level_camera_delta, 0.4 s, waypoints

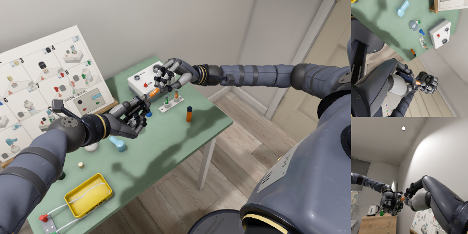R -34 475 467, -67 11 -74, -40 -89 23, 2, tips 15 38 124, 24 54 125, 7 56 126, -10 41 58, -21 40 53. L -82 482 416, 69 -12 71, -10 -99 -7, 12, tips 14 -32 124, 24 -60 125, 6 -58 125, -10 -43 56, -22 -42 51. Base. Camera 786, 1 80 60, 100 -1 0

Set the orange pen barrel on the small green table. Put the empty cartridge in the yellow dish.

R536501546500500500498t501508497i499497499m500494497r499501498l500502498 L500500500500500500488t501486495i498508497m500510496r500500500l501501501 B500500500
